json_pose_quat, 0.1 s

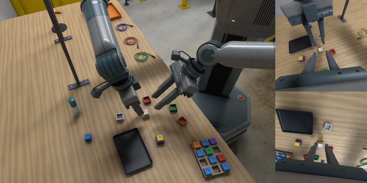R 591 -354 65, -16 22 -96, -80 -59 0, 34. L 555 -292 84, 27 -54 -80, -90 -44 0, 41. Camera 1004 -203 718, -58 -21 -78, -30 95 -3
{"right": {"position": [0.591, -0.354, 0.065], "rotation": [0.061, -0.884, 0.447, 0.123], "gripper": 0.034}, "left": {"position": [0.555, -0.292, 0.084], "rotation": [0.168, 0.806, -0.500, 0.269], "gripper": 0.041}}

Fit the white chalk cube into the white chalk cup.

{"right": {"position": [0.585, -0.340, 0.068], "rotation": [0.074, -0.889, 0.425, 0.157]}, "left": {"position": [0.555, -0.291, 0.084]}}
